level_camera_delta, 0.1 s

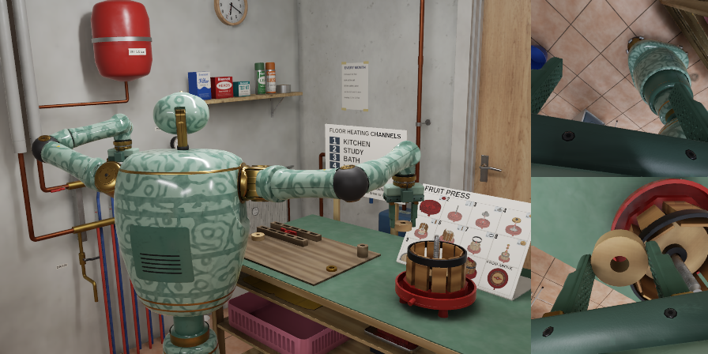R 402 489 1504, 0 100 1, 100 0 2, 53. L -552 419 1942, 0 100 0, 97 0 -23, 110. Base. Camera 714, -1 21 98, 100 3 0

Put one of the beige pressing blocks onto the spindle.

R540488466499500499490 L500500500 B500500500
